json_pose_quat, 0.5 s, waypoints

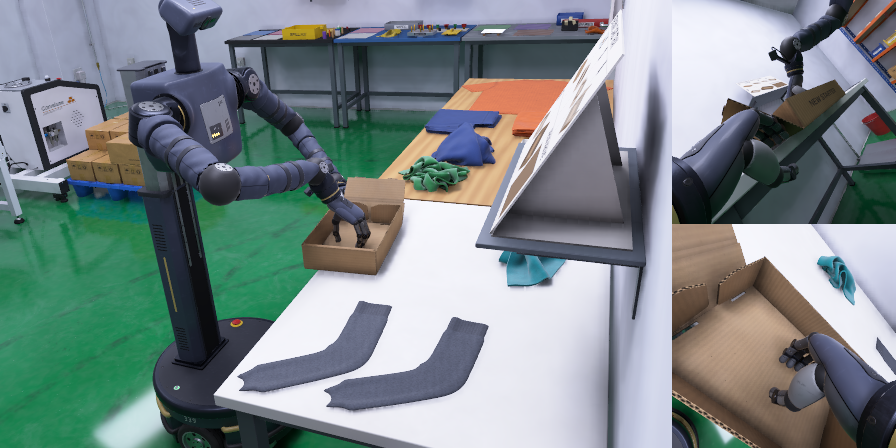R 522 -51 822, -15 -2 -99, 97 20 -15, 42, tips 15 18 124, 21 76 125, 4 75 125, -13 76 122, -27 78 109. L 437 153 792, 48 -66 -58, -34 47 -82, 42, tips 15 -18 124, 21 -75 125, 4 -75 125, -12 -76 122, -28 -78 109. Base. Camera 1114 -1431 1575, -37 82 -42, 92 38 -8
{"right": {"position": [0.522, -0.051, 0.822], "rotation": [0.051, -0.628, -0.774, 0.057], "gripper": 0.042, "thumb": [0.015, 0.018, 0.124], "index": [0.021, 0.076, 0.125], "middle": [0.004, 0.075, 0.125], "ring": [-0.013, 0.076, 0.122], "little": [-0.027, 0.078, 0.109]}, "left": {"position": [0.437, 0.153, 0.792], "rotation": [0.142, -0.273, 0.845, -0.438], "gripper": 0.042, "thumb": [0.015, -0.018, 0.124], "index": [0.021, -0.075, 0.125], "middle": [0.004, -0.075, 0.125], "ring": [-0.012, -0.076, 0.122], "little": [-0.028, -0.078, 0.109]}, "base": [0.000, 0.000, 0.000]}

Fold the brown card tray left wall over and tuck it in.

{"right": {"position": [0.521, -0.053, 0.812], "rotation": [0.056, -0.629, -0.773, 0.069], "gripper": 0.046, "index": [0.021, 0.084, 0.126]}, "left": {"position": [0.458, 0.156, 0.826], "rotation": [0.128, -0.244, 0.853, -0.444], "gripper": 0.043, "middle": [0.003, -0.077, 0.125]}}
